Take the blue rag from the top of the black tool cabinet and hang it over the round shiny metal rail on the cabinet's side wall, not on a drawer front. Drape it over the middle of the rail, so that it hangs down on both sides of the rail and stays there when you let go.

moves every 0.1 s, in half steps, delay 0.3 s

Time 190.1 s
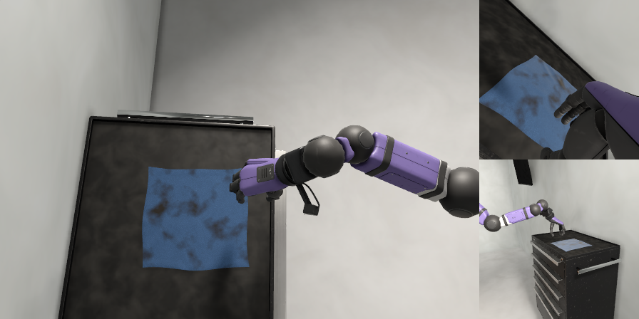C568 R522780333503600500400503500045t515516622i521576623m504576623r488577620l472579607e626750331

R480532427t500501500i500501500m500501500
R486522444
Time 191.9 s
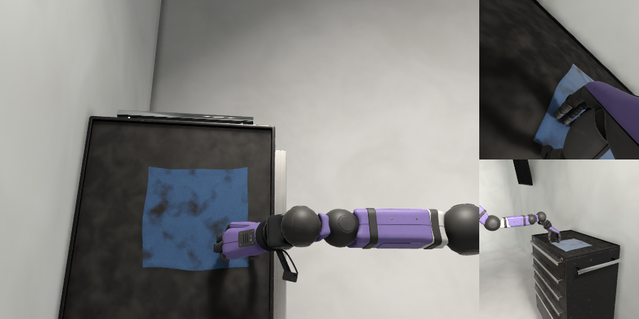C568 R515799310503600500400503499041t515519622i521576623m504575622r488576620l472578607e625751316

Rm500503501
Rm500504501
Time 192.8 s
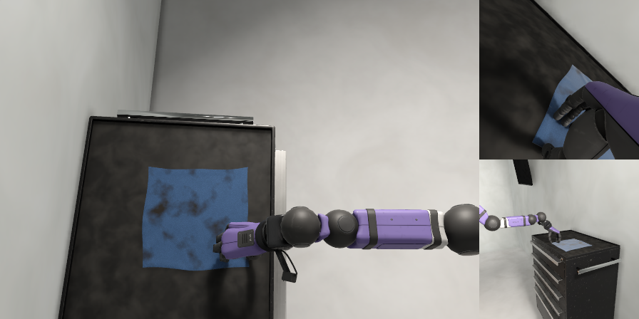C568 R515800310502600500400502499033t515523622i521572623m504572622r488571620l472574608e625751315

Rt500504500i500496500m500497501r500493499
R506510501t500504500i500495500m500497501r500493499l500495500
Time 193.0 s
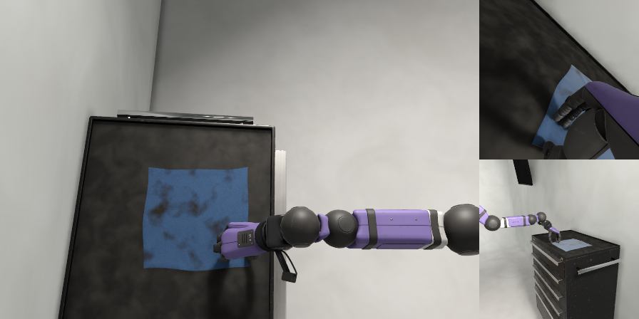C568 R515800310502600500400502499029t515525622i521570623m504569622r488568620l472571608e625751315

Rt500504500i500495500m500497501r500494500l500495500
Rt500505500i500494499m500497501r500496500
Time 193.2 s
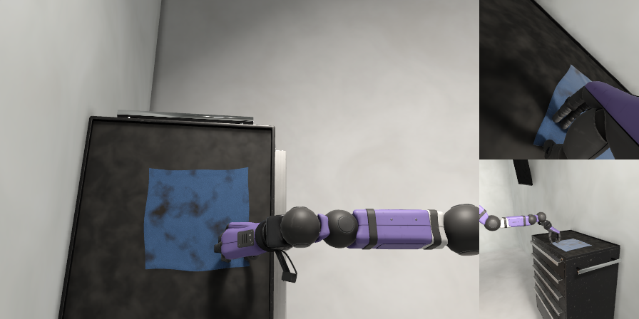C568 R515800310502600500400502499025t515528622i521568623m504567622r488563620l472567608e625751315

Rt500505500i500495499m500497501r500495500l501495500
Rt500505500i500496499m500497501r500495500l501495500
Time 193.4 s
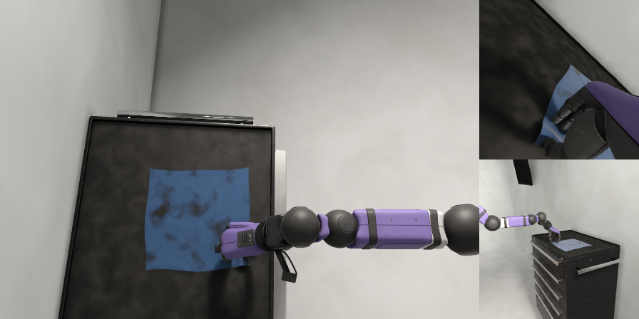C568 R515800310502600500400502499020t515530622i521565623m504565622r488559619l472564608e625751315

Rt500505500i500499500m500496501r500495500l500495499
Rt500505500m500496501r500495500l500495499
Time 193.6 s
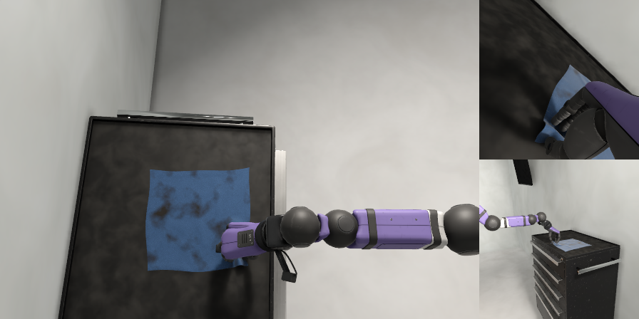C568 R515800310502600500400502499014t515532622i521561622m504562622r488556619l472561608e625751315

Rt500506499m500496500r500496500
Rt500507499i500497499m500496500l500500501
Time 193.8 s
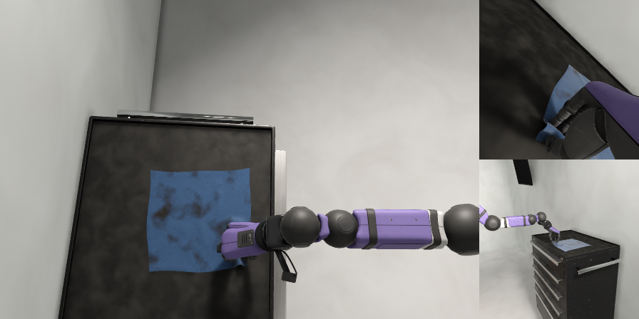C568 R515800310503600500400503499010t515534622i521559622m504559622r488552619l473558608e625751315

Rt500507499i500496499m500496500
Rm500496501l500499500
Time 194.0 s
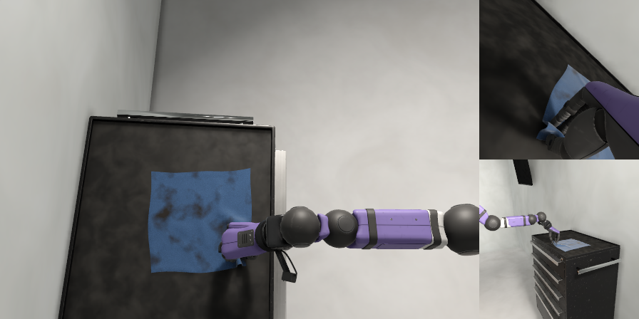C568 R515800310503600500400503499007t515536623i521559622m504556623r487550619l472554607e625751315

Rt500506500i500502501m500496501l500495499
Rt500506499m500496500
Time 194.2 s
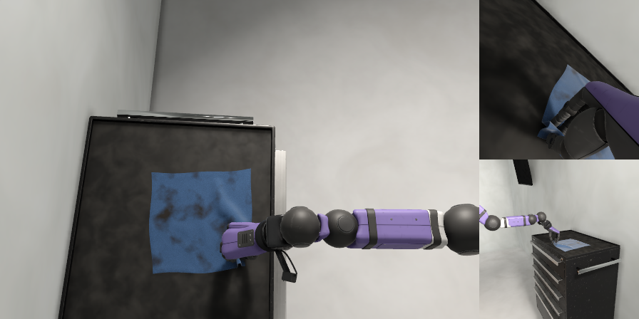C568 R515800310503600500400503499002t515538622i521558622m504553622r487548619l472555607e625751316

Rt500508499i500498500m500499500
Rt500503498i500496499
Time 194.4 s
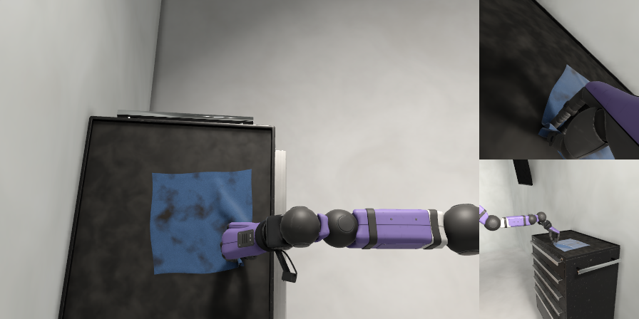C568 R515800310503600500400503499000t515539623i521556621m504551623r488548619l472554607e625751316

Ri500495499
Ri500495499m500499499
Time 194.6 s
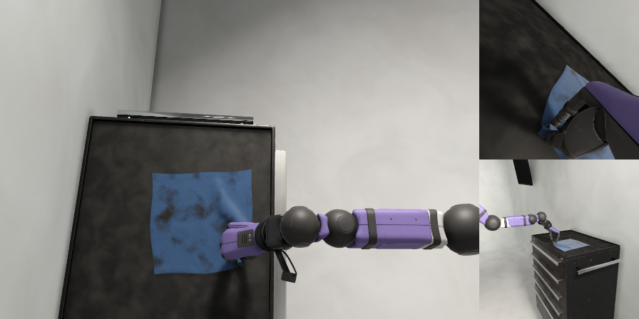C568 R515799310503600500400503499000t515539623i521559622m504550624r488548619l472550606e625751315

R506512501t500503499i500495499
Ri500495499
